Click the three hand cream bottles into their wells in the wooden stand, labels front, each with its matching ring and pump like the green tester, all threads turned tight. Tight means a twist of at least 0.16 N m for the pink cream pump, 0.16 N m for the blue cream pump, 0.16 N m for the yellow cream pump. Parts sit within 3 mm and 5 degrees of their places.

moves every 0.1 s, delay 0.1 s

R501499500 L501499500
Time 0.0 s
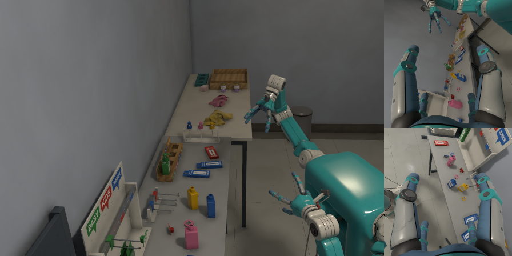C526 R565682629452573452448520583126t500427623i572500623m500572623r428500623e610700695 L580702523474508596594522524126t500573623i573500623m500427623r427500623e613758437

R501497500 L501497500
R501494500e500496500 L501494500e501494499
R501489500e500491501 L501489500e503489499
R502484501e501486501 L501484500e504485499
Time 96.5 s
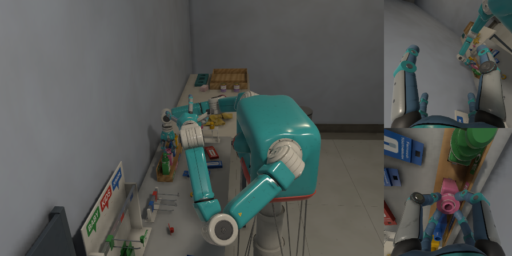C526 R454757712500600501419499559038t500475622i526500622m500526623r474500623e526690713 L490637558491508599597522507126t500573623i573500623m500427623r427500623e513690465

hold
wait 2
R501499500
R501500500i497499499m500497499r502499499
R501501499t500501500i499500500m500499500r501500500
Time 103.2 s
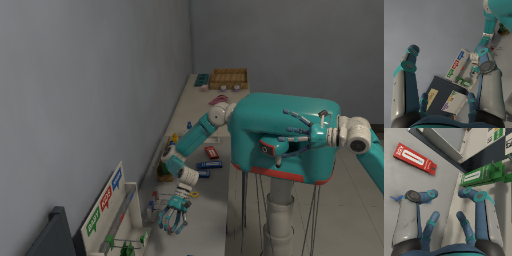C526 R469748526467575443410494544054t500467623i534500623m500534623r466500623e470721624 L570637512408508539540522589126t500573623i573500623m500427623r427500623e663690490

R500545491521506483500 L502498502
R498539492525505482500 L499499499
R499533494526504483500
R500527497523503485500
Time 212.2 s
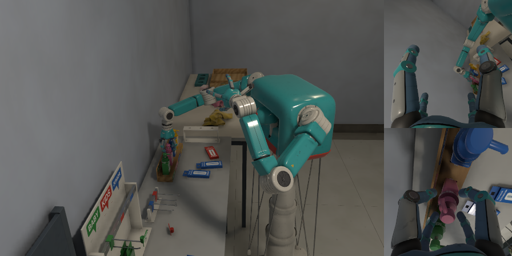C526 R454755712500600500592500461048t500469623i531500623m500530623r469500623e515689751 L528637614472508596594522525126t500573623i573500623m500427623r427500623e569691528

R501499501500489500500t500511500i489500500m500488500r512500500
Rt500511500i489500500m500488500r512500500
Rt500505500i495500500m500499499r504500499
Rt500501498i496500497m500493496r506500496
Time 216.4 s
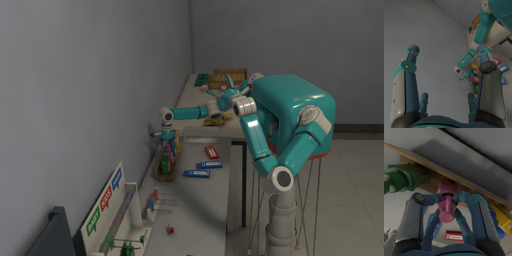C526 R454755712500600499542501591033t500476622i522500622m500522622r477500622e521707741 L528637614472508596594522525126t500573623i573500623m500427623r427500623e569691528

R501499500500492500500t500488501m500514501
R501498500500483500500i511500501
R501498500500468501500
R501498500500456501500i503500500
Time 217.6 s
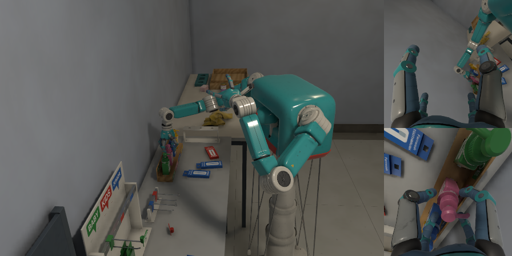C526 R454755712500600499403500523059t500463623i536500623m500536623r464500623e518699747 L528637614472508596594522525126t500573623i573500623m500427623r427500623e569691528

R500499500501448500500
R501498501501448500500
R501498500500449501500
R501498500500449501500
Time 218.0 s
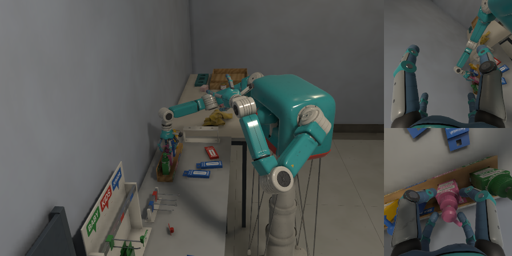C526 R454755712500600500414500450059t500463623i536500623m500537623r464500623e517697748 L528637614472508596594522525126t500573623i573500623m500427623r427500623e569691528

R501498500501449501500e497491504
R501498500501448501500
R501499500501448501500
R500499500501449501500
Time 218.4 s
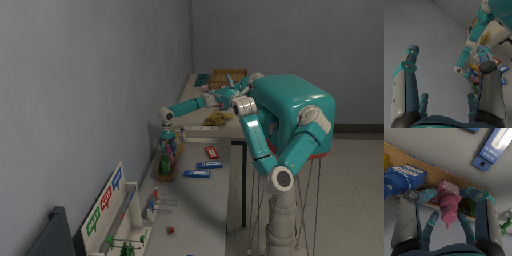C526 R454755712500600500472500404059t500463623i536500623m500537623r464500623e516693750 L528637614472508596594522525126t500573623i573500623m500427623r427500623e569691528

R501498500501449501500
R501498500501448500500t500504500i496500500m500496500r504500500
R501499500501448500500t500511500i488500500m500488500r512500500
R500498501500452501500t500511500r512500500
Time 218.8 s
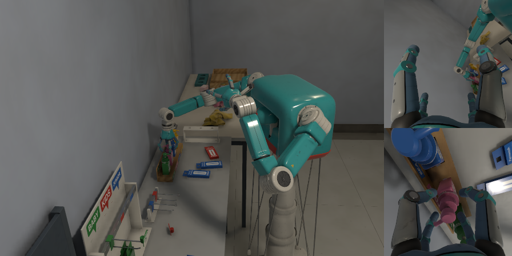C526 R454755712500600500546500411053t500467623i533500623m500533623r467500623e515691750 L528637614472508596594522525126t500573623i573500623m500427623r427500623e569691528

R501498501500470501500t500511500i488500500m500488500r513500500
Rt500511500i488500500m500488500r513500500
R501499499500498500500t500511500i488500500m500488500r511500500
Rt500501499i497500499m500497498r504500498
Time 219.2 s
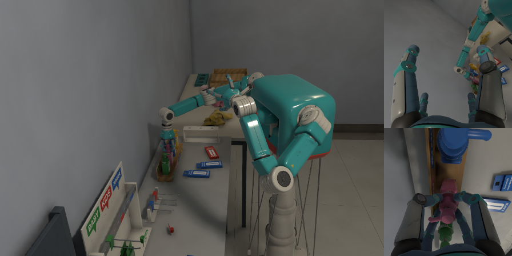C526 R454755712500600500568500427028t500480623i521500624m500522624r479500625e515690751 L528637614472508596594522525126t500573623i573500623m500427623r427500623e569691528

Rt500503497i492500495m500490494r510500494
Rt500509493i485500490m500483489r518500489
Rt500512493i482500489m500480489r521500488
hold
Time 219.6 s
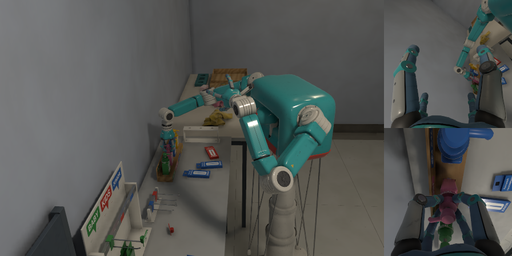C526 R454756712500600500568500427026t500481621i519500621m500521622r480500623e515691750 L528637614472508596594522525126t500573623i573500623m500427623r427500623e569691528

Rt500510495i483500491
Rt500506497i489500495m500487494r514500493
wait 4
R501496500
hold
hold
Rt500508497i486500494m500484493r517500492
Rt500507497i487500494m500485493r516500492
R501496500500503500500t500509496i484500492m500482492r519500491
R501496500500520500500t500511495i482500491m500480490r521500489
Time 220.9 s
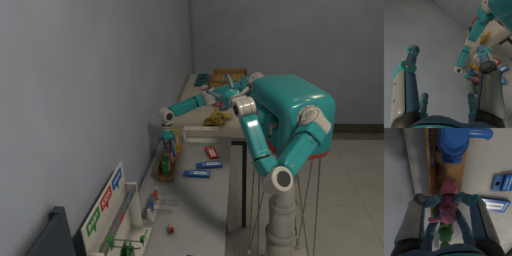C526 R454756712500600500567500426027t500481621i520500622m500521622r479500622e515691750 L528637614472508596594522525126t500573623i573500623m500427623r427500623e569691528

R501497500500539500500t500506497i489500494m500487494r514500493
R501497501499548500500
R501497501499550500500
R501497501499550499500i488500494e500502499
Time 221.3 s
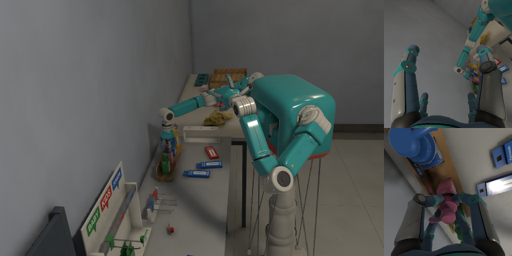C526 R454756712500600500510500400027t500481621i520500622m500521622r480500622e516693750 L528637614472508596594522525126t500573623i573500623m500427623r427500623e569691528

R501497501499549499500t500508496i485500493m500484492r516500492
R501497501500549499500t500509496i484500493m500483492r517500492
R501497501500550500500t500510495i482500491m500481490r519500490
R501497501499550500500t500511495i481500491m500480490r520500490
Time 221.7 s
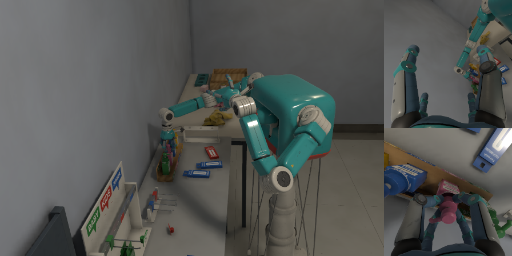C526 R455756712500600500441500419026t500481621i520500622m500521622r480500622e516695749 L528637614472508596594522525126t500573623i573500623m500427623r427500623e569691528

R501497501499550500500i481500490
R501497501499550499500m500481490r519500490
R501497501499550499500
R501497502500550500500
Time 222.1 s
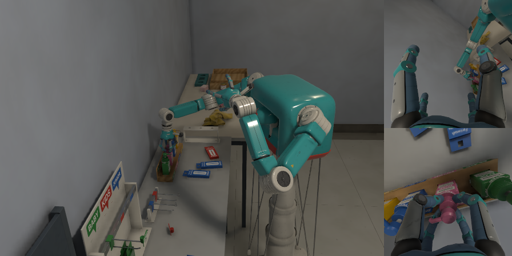C526 R454756712500600499402500480026t500481621i520500622m500520622r480500622e517698748 L528637614472508596594522525126t500573623i573500623m500427623r427500623e569691528

R501497502500550500500
R501497502499550500500
R501497502499548499500e501504498
R501497502500543499500
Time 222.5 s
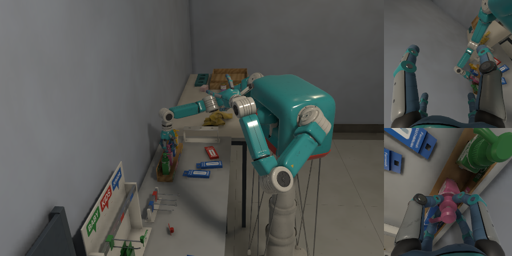C526 R454756712500600499413501550026t500481621i520500622m500520622r480500622e518700746 L528637614472508596594522525126t500573623i573500623m500427623r427500623e569691528

R501497502500536500500
R501497502500530500500
R501497502500525500500
R501497502500522500500
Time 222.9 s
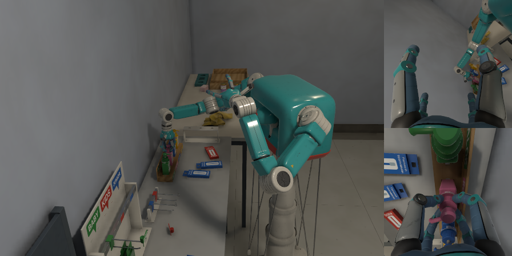C526 R454756712501600500445501583026t500480622i520500622m500520622r480500622e519702745 L528637614472508596594522525126t500573623i573500623m500427623r427500623e569691528

R501497502500520500500
R502497502500518500500i481499490m500483491
R502497502500517500500
R501497501500513500500t500512494i481499490m501483492r518499491
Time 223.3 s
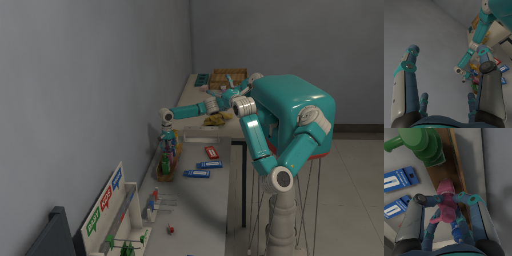C526 R454756712501600500469501595026t500480622i520500622m500519621r481500622e519704744 L528637614472508596594522525126t500573623i573500623m500427623r427500623e569691528

R501497501500508500500
R501497501500506501500
R501498501500506501500
R501498501500506500500i481499490m501484492r518499491
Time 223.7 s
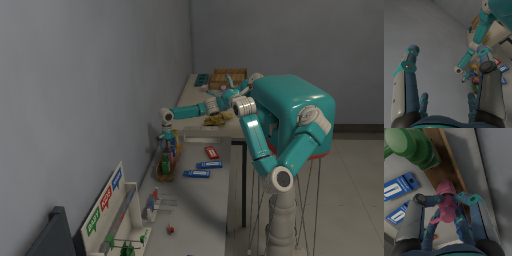C526 R454756712500600500479500598025t500480622i520500622m500519622r481500622e519704744 L528637614472508596594522525126t500573623i573500623m500427623r427500623e569691528

R501497501500506500500i481499490m501484492r518498491
R501497501500506500500i481498490m501484492r518498491
R501498501500506500500i481498490m501484492r518498491
R501498501500507500500i481498490m501484492r518498491
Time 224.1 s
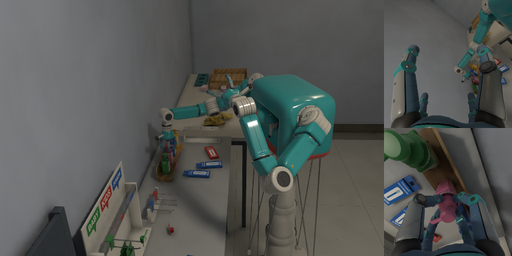C526 R454756712500600500486501599025t500480622i520500622m500519622r481500622e520705743 L528637614472508596594522525126t500573623i573500623m500427623r427500623e569691528

R501498500500498500500i481498490m501484492r518498491
Ri481498490m501484492r518498491
Ri481498490m501484492r518498491
Ri481498490m501484492r518498491
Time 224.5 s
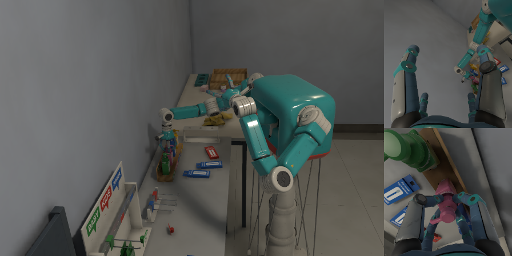C526 R454756712500600500484500599028t500479622i521500622m500520622r480500622e519705743 L528637614472508596594522525126t500573623i573500623m500427623r427500623e569691528

Ri481497490m501484492r517497491
Rt500508497i488498495m501490496r511498496
R501499500t500501499i498500499m500498499r502500499
Rt500499500i501500500m500501500r499500500
Rt500498500i502500500m500502500r498500500
R501498500t500497500i503500500m500503500r497500500
Rt500493500i506500500m500507500r492500500
R501493500t500492501i509500501m500509501r491500501
R501483501t500493501m500508501
R502472501500499503500
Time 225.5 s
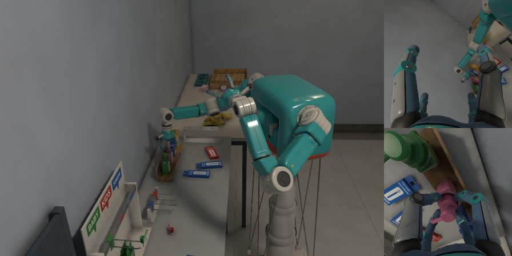C526 R454754712500600500485501599042t500471623i528500622m500527622r472500623e519704744 L528637614472508596594522525126t500573623i573500623m500427623r427500623e569691528

R503463501501497509500r497500500
R505460503502494516500t500494500i507500500m500507500r493500499
R507460506503492524500t500489500i511500500m500511500r489500499
R510462509504490529500r490500500
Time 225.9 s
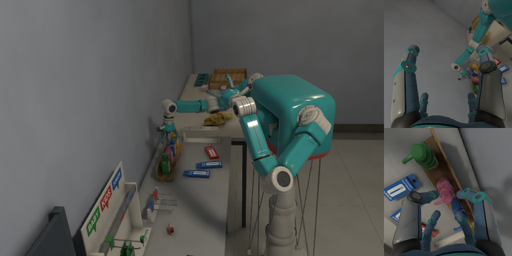C526 R455739713483598501479496598053t500466623i533500623m500533623r467500623e524703754 L528637614472508596594522525126t500573623i573500623m500427623r427500623e569691528

R512463512505489530500m500507500
R514462515508487529500
R518457519512486527500e532484542
R522454524516485522500e530473542
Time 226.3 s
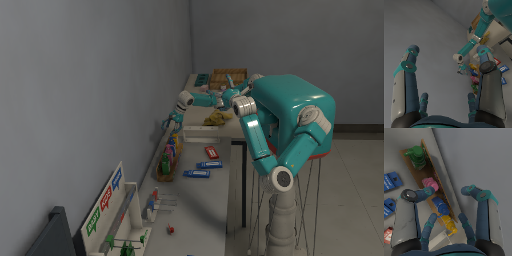C526 R459723719442582502468475592069t500458623i541500623m500541623r459500623e537700771 L528637614472508596594522525126t500573623i573500623m500427623r427500623e569691528

R524453529519485513500e525463538
R525456532520487503500e520456532
R524460531517489493500e515451525
R521466527514492490500
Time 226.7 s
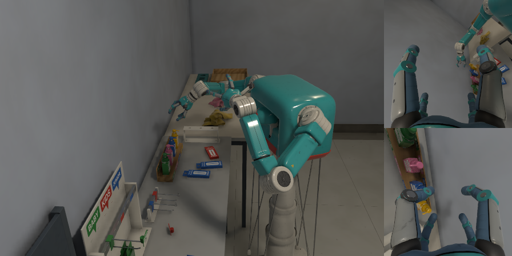C526 R468704732430571508456448573069t500458623i541500623m500541623r459500623e546682786 L528637614472508596594522525126t500573623i573500623m500427623r427500623e569691528

R516475521509495495500
R510484514505497500500
R505492506
hold
